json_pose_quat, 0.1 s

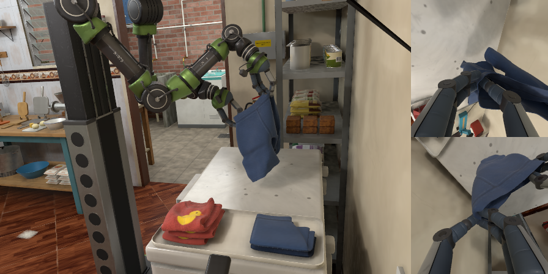R 626 45 374, 27 18 -95, -83 54 -14, 0, tips 0 -9 145, 12 6 147, -12 4 147. L 501 74 252, 56 -13 -82, 83 6 56, 0, tips 0 5 147, 12 -6 147, -12 -6 148. Base. Camera 791 -1122 598, -32 90 -30, 95 31 -9
{"right": {"position": [0.626, 0.045, 0.374], "rotation": [0.164, -0.481, 0.861, 0.011], "gripper": 0.000, "thumb": [0.000, -0.009, 0.145], "index": [0.012, 0.006, 0.147], "middle": [-0.012, 0.004, 0.147]}, "left": {"position": [0.501, 0.074, 0.252], "rotation": [0.257, 0.668, 0.681, 0.156], "gripper": 0.000, "thumb": [0.000, 0.005, 0.147], "index": [0.012, -0.006, 0.147], "middle": [-0.012, -0.006, 0.148]}, "base": [0.000, 0.000, 0.000]}

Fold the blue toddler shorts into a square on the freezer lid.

{"right": {"position": [0.636, 0.054, 0.362], "rotation": [0.145, -0.413, 0.899, 0.023], "thumb": [0.000, 0.002, 0.141], "index": [0.012, -0.003, 0.143], "middle": [-0.012, -0.005, 0.143]}, "left": {"position": [0.496, 0.084, 0.257], "rotation": [0.234, 0.663, 0.697, 0.142], "thumb": [0.000, -0.010, 0.140], "index": [0.012, 0.005, 0.142], "middle": [-0.012, 0.007, 0.142]}}
